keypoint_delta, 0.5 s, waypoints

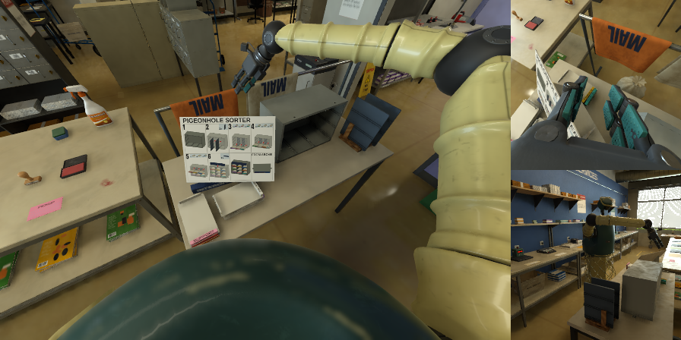R -61 356 742, -55 80 26, 69 25 68, 40. Base. Head 8 51. Camera 766, 0 78 62, 100 0 0

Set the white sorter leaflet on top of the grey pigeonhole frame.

R480516548526486365475512384 B500500500 E501500
